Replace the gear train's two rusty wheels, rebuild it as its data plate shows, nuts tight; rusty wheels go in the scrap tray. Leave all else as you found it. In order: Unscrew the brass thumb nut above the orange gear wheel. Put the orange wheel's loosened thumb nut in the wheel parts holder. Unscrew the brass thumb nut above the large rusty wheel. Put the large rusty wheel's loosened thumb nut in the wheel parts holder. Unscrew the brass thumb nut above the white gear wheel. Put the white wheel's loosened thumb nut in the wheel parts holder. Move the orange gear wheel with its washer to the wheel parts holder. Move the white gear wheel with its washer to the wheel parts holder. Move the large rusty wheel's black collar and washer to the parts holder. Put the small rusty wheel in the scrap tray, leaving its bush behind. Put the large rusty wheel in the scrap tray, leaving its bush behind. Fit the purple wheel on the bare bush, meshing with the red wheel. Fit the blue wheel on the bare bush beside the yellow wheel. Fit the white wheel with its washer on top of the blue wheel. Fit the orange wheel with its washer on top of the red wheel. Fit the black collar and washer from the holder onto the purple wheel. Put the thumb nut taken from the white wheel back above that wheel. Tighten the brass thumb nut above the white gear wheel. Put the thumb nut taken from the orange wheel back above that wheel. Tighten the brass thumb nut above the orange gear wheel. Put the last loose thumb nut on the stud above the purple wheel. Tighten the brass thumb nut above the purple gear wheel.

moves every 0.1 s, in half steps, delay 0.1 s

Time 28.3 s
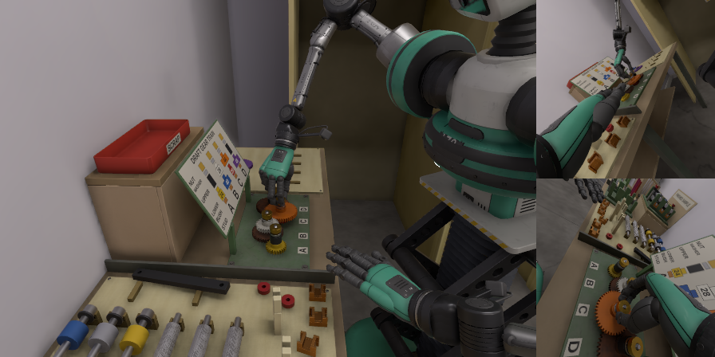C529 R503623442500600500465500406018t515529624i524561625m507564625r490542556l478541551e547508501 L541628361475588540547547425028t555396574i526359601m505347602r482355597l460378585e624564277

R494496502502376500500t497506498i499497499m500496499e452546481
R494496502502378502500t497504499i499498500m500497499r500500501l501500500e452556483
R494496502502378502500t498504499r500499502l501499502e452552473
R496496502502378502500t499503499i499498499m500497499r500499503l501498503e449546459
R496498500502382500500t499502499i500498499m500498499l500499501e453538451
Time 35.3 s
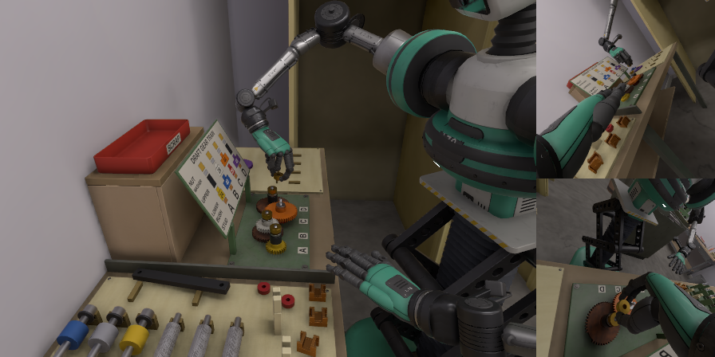C529 R502613462500600500573500431019t515530624i524563625m506564625r490543556l478542551e545520507 L540628361475588540547547425028t555396574i526359601m505347602r482355597l460378585e624564277

R497508598500584500500e599538569
R497508586500576500500t501518494i499493498m500489495e577500537
R497506582500574500500e552464511
R497506594502582498500e546446499
R498506610500594498500e548448497
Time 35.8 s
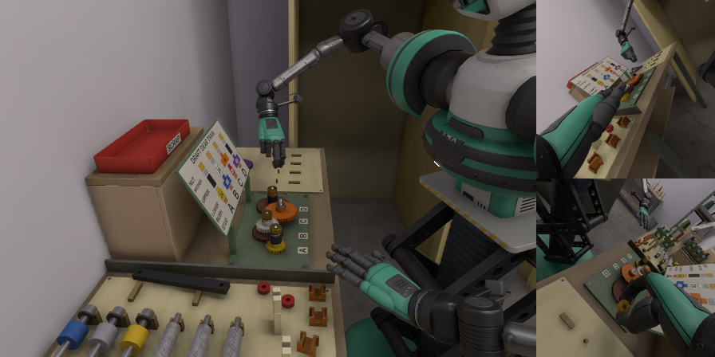C529 R502615486500600499511499401018t515530624i523563624m507564625r490543556l478542551e566524521 L541628361475588540547547425028t555396574i526359601m505347602r482355597l460378585e624564277

R500510620500602498500e548458497
R498510622500602500500
R500522618502598498500
R500534612502592498500
R499558592500584498500
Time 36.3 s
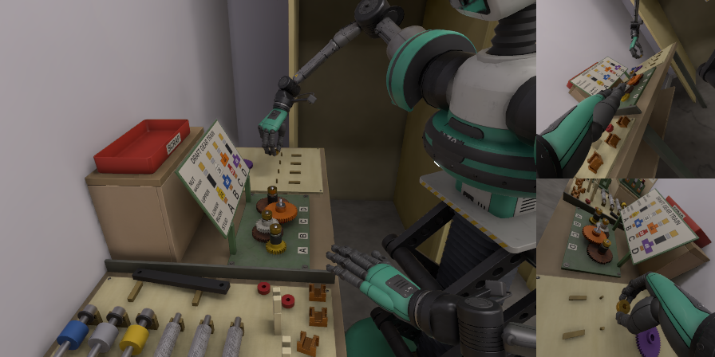C529 R501618517500600499427500431018t515530624i523563624m507564625r490543556l478542551e577516521 L541628361475588540547547425028t555396574i526359601m505347602r482355597l460378585e624564277

R499580566500574500500
R501584538502556500500
R500568516502538500500
R500546502502520500500
R500532498
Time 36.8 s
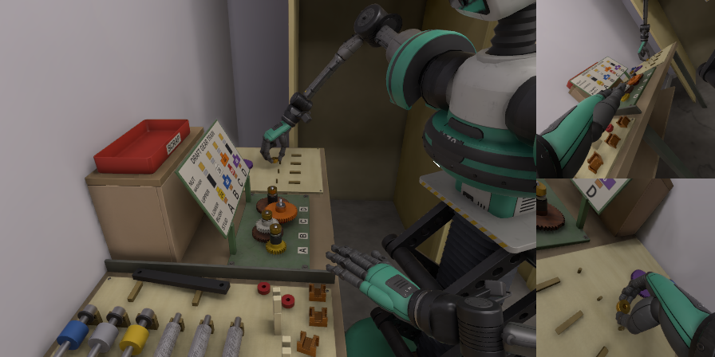C529 R501634530500600499403500474018t515530624i523563624m507564625r490543556l478542551e577524524 L540628361475588540547547425029t555396574i526359601m505347602r482355597l460378585e624564277

R500518498t500517495i499494498m499490496
Rt499510497i500497499m499493497
Rt500504499i500499500m500497499
Rt500499500i500501500m501500500
Rm501501500
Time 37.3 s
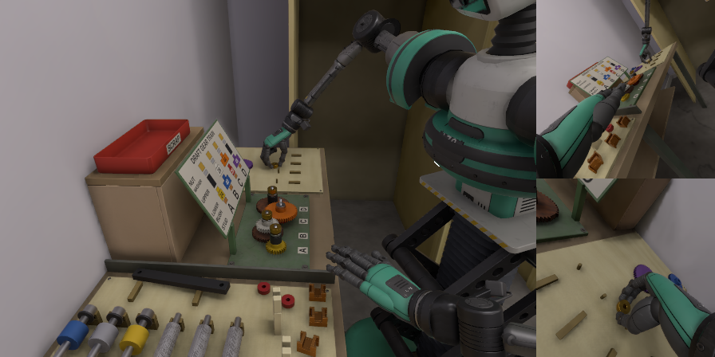C529 R501638530500600500403500477019t515529624i524563624m506565625r490543556l478542551e577527525 L541628361475588540547547425029t555396574i526359601m505347602r482355597l460378585e624564277

Rt500499500i500502500m500502500
Rt500498500i500502500m500502500
Rt500495500i500505500m500504500
Rt500493500i500507500m500506500r500497503l500500503
Rt500493500i500506501r500498506l500499504
Rt500497500r500499505l501497504
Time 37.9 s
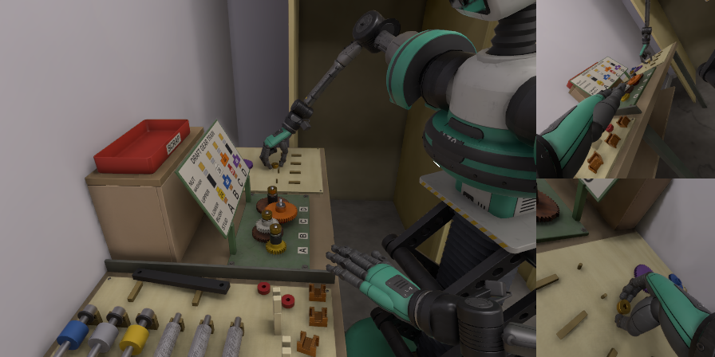C529 R501638530500600500403500477030t515524624i524569625m507570625r490542556l478542552e577527525 L540628361475588540547547425029t555396574i526359600m505347602r482355597l460378585e624564277

Rr500500503l501498505
Ri500501500r500500502l500500503
Rr500500502l500500503
hold
Rr500500502
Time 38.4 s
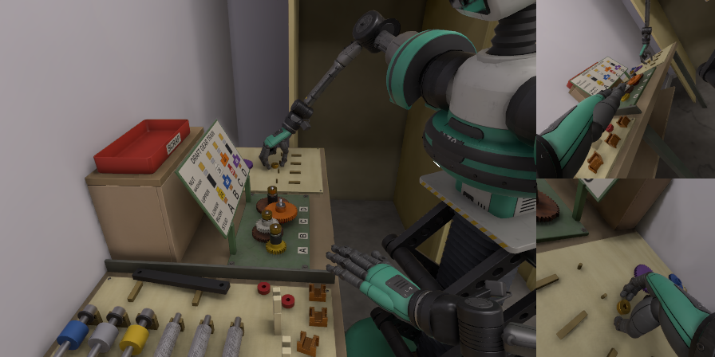C529 R501638530500600500403500477037t515521624i524573625m507573625r490541563l478540558e577527525 L541628361475588540547547425029t555396574i526359600m505347602r482355597l460378585e624564277

Rl500500501
R500492500t500499500i500501500m500501500r499500502
R500474500
R500450498500504500500
R500424490500518500500r500500501
R500412470500534500500
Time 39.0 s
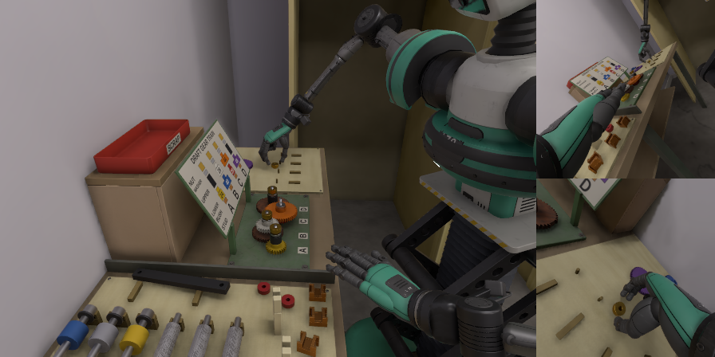C529 R501632529500600500402500479039t515520624i524574625m507574625r490541565l478539560e578523524 L540628361475588540547547425029t555396574i526359600m505347602r482355597l460378585e624564277

R499418440498550500500
R499438412498560498500
R498462396498568498500e471438454
R496480388500574498500
R496488386500578500500
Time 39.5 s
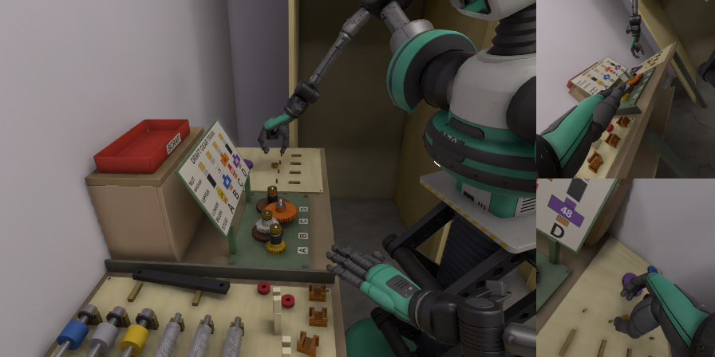C529 R500616511500600500404500527039t515520624i524574625m507574625r490541566l478539560e577503514 L541628361475588540547547425029t555396574i526359600m505347602r482355597l460378585e624564277

R498490390500578498500e442524497
R498490396500572498500e432544503
R499488402500570498500e418550495
R496486400500568500500e399534466
R494488394500568500500e387514432
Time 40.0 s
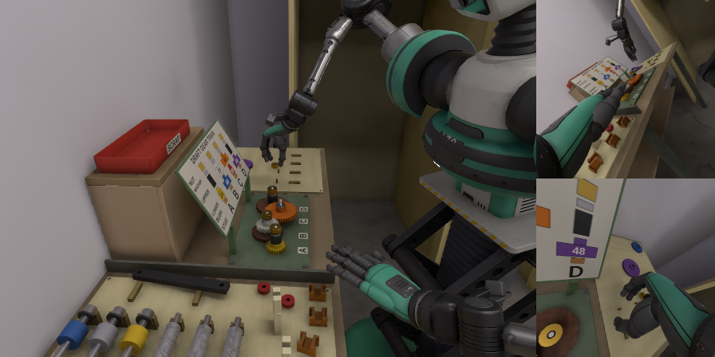C529 R499614484500600500439500579039t515520624i524574625m507574625r490541566l478539560e561508512 L540628361475588540547547425029t555396574i526359600m505347602r482355597l460378585e624564277

R492494390500560500500e389508412
R492502396500550500500e407526425
R495514426498534500500e435538453
R497524460498520500500e460534475
R498518486498508500500
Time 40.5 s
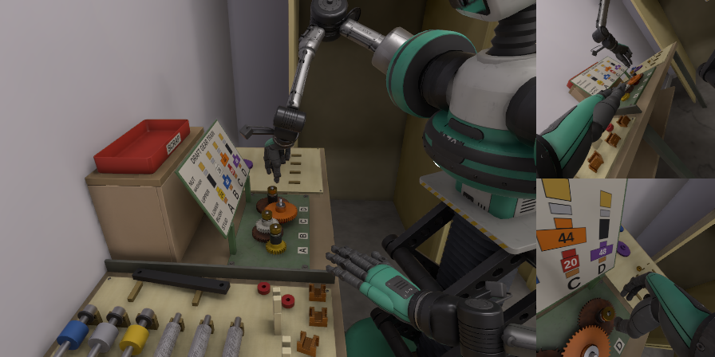C529 R498615461500600501478499598039t515520624i524574625m507574625r490541566l478539560e537514495 L540628361475588540547547425029t555396574i526359600m505347602r482355597l460378585e624564277

hold
hold
R498498500
hold
hold
hold
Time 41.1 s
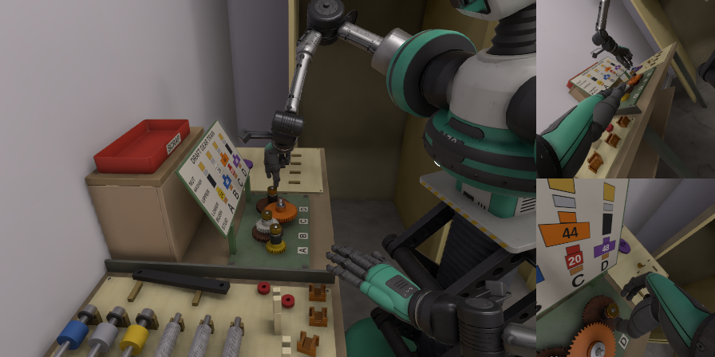C529 R498616460500600500480500598039t515520624i524574625m507574625r490541566l478539560e535516494 L540628361475588540547547425029t555396574i526359600m505347602r482355597l460378585e624564277

R498498502
hold
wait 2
Re500516510
Re502540528
R502500500e505556538
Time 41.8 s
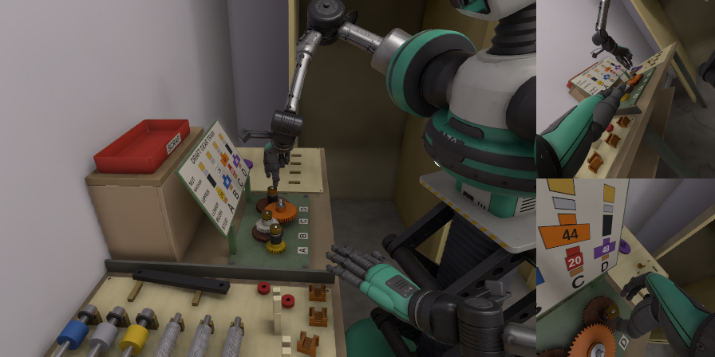C529 R498616460500600500480500598039t515520624i524574625m507574625r490541566l478539560e535517494 L540628361475588540547547425029t555396574i526359600m505347602r482355597l460378585e624564277

R500500500e507562540 Li500500499
Re507560534
Re508558530 Le500500500
Re508556524 Li500499499
R500498502 Li501496495
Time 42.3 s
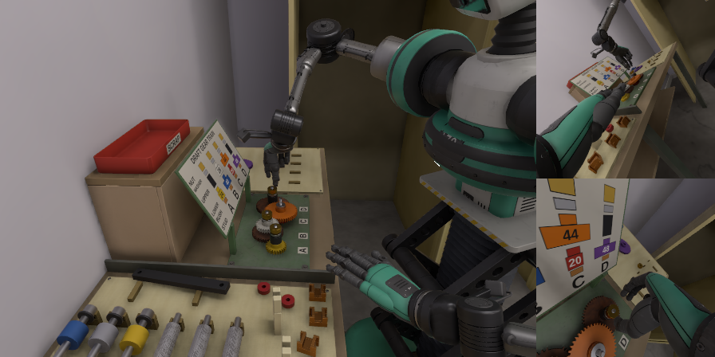C529 R498616460500600500480500598039t515520624i524574625m507574625r490541566l478539560e537531503 L541628361475588540547547425028t555396574i526361602m505347602r482355597l460378585e624564277

hold
R500498500500500502500
Li500497496
hold
hold
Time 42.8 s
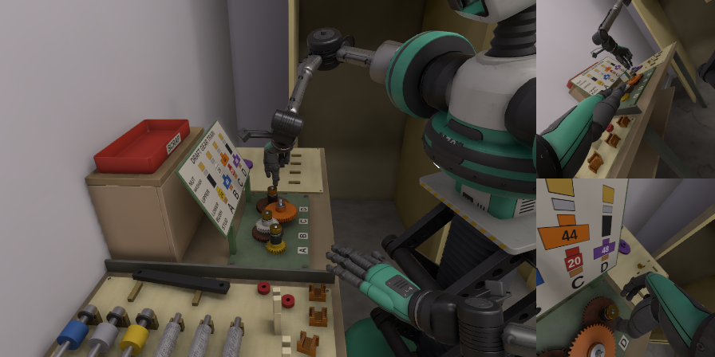C529 R498616460500600500480500598039t515520624i524574625m507574625r490541566l478539560e537535505 L541628361475588540547547425028t555396574i527360601m505347602r482355597l460378585e624564277

R494516492
R488530486e478490472
R490538488e476484468
R494532494e482486474
R502524500e490498486
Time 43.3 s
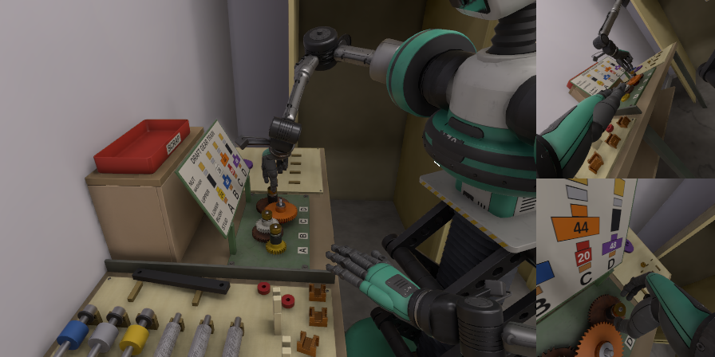C529 R496621458500600500480500598039t515520624i524574625m507574625r490541566l478539560e534534501 L540627361475588540546547425028t555396574i526360601m505347602r482355597l460378585e624564277

Re498494496
hold
Rt500502500i500497500m500498500
Rt500508500i500491500m500492500
Rt500509500i500491500m500491500e498494496
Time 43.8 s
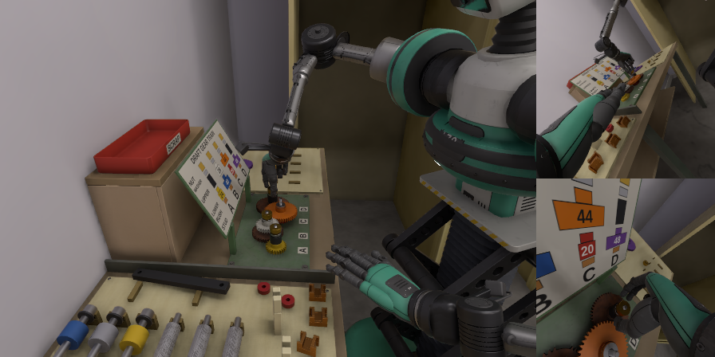C529 R496624458500600500480500598038t515520624i524573625m507573625r490541566l478539560e533533499 L541628361475588540547547425028t555396574i526360601m505347602r482355597l460378585e624564277

Rt501513497i499494498m499494498r500500499l501500499
Rt500499500i500498500m500499500r500499500l501500500
Rt501506499i500496499m500496499
Rt503526491i499486496m499486495r500500498l500500498
Rt506545477i497477491m499477489r500500497
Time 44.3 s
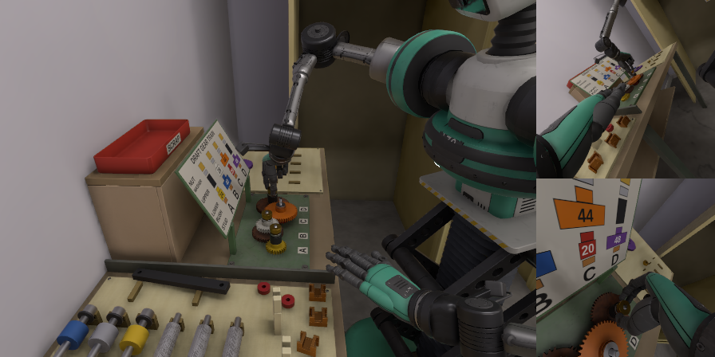C529 R496624458500600500480500598023t515527624i524564625m506566625r490540566l479539559e533532498 L540628361475588540547547425028t555396574i526360601m505347602r482355597l460378585e624564277

Rt507549471i496477490m499475487l501500497
Rt507549471i496477490m498474487r500500497l501501498
Rt507547473i497478490m497475487r500500497l501501498
Rt504543477m500479490l500500498
Rt501539481i504479492m500482492r500500497l500500498
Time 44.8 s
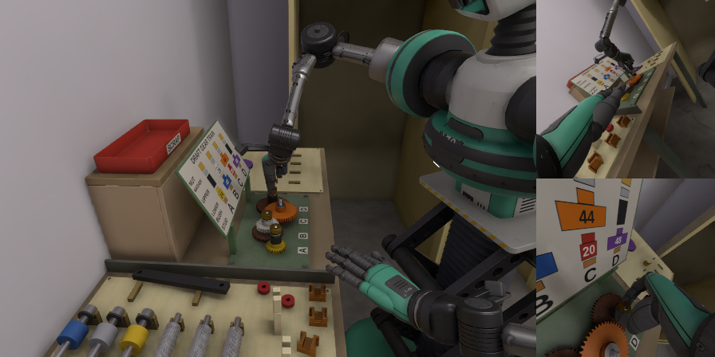C529 R496624458500600500480500598016t518530623i516562624m506562624r490540562l479540556e533532498 L540628361475588540547547425028t555396574i526360601m505347602r482355597l460378585e624564277

Rt498533485i504482494m501486494l500500498
R502498500500476500500t493525489i504486495m505490495r500501497l500501498e506480502 Le500500500
R500498502500432500500t490519493i501491497m501492496l500501498
R500498502500394500500t489514495i500494498m501494497r500501498l500501498
R502498504500380500500t492511497i500498500m501495499r500501498l500501498e577496577
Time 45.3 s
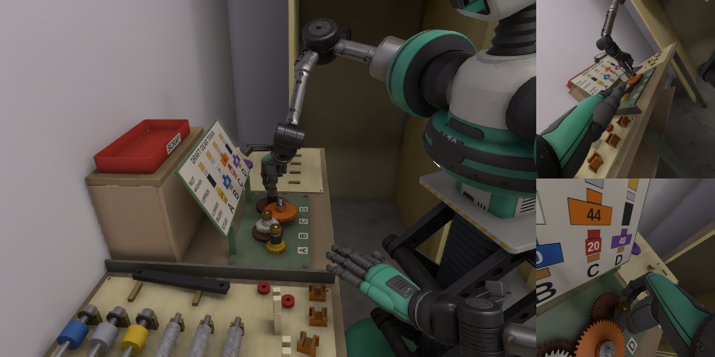C529 R496624458500600500462500592016t518530624i524560624m505563625r490540558l478541553e534529500 L540628361475588540547547425028t555396574i526360601m505347602r482355597l460378585e624564277

R504498506500380500500t498506498i500499500m500497499r500500499l500500499
R504498506500386500500t503502500i500501500m499499500r500500501l500499501
R504500506500398500500t502502500i500501500m499500500l500500501
R502498504500424502500r500500501l500500501
R500500498500446502500t499502499
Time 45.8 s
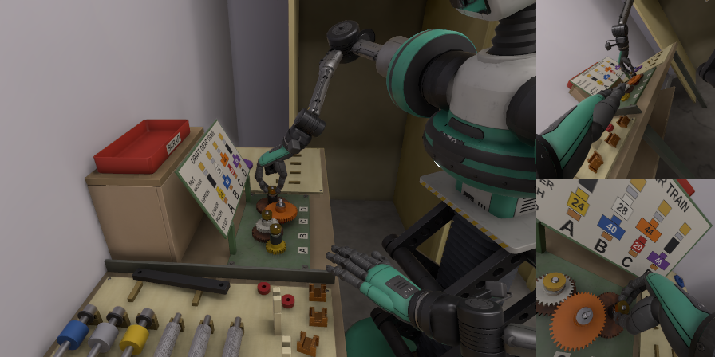C529 R497623459501600500402501521020t520527625i524562625m506563625r490541557l478541552e558534520 L540628361475588540547547425028t555396574i526360601m505347602r482355597l460378585e624564277

R500500498500458502500e588630525
R500500500500460500500t498503499i499497499
R500500504500462500500t496504500i499499500m501499500r500500508l501498507
R500500502500460502500t497511498i499495499m501495498r500500507l501498506
R500500502500444500500t499520494i498490497m500491496r500500503l501499503
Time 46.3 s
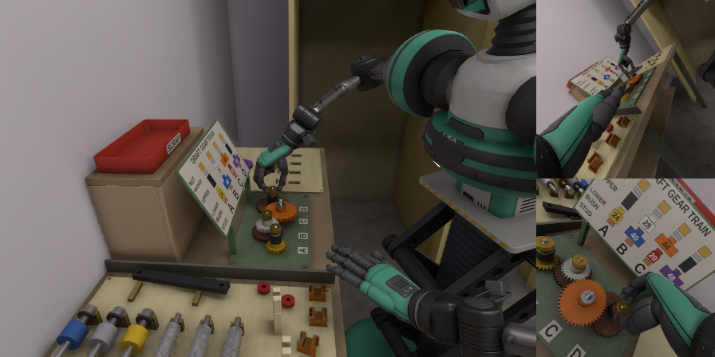C529 R497623459501600500402501481022t518527624i524564625m506563625r490540559l478541553e576558526 L541628361475588540547547425028t555396574i526360601m505347602r482355597l460378585e624564277

R502500504500426500500t501519494r500500497l501501498
R502500502500412500500t500512497i499493498m500495498r500500497
R502498502500408500500t500510497r500500497l501500498
R502498502500408500500r500500497l500500498
R502498502500406500500t500508498i498494498m500495498l500500498
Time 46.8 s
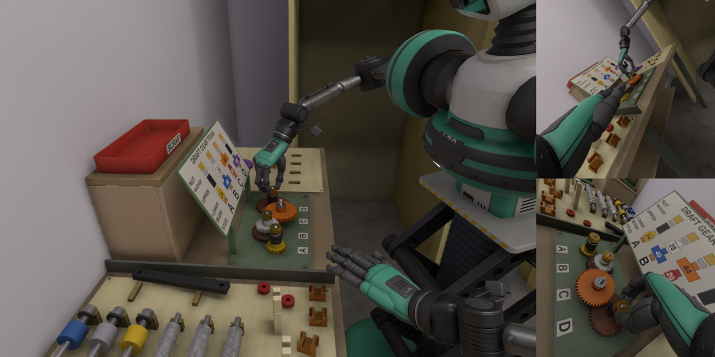C529 R497623459501600500431500428019t518529624i525564626m506564625r490540561l479540555e578557527 L540628361475588540547547425028t555396574i526359601m505347602r482355597l460378585e624564277

R502498504500404500500t500507498r500501497l500500498e410402475
R502498506500402500500i498493498l500501498e397402464
R502496504500392500500t500508498i499490497m500493497r499501498
R502496504500382500500t501510497i498488496m500490496r499501499
R502496504500376500500t501513496i498487496m500488496l500501499
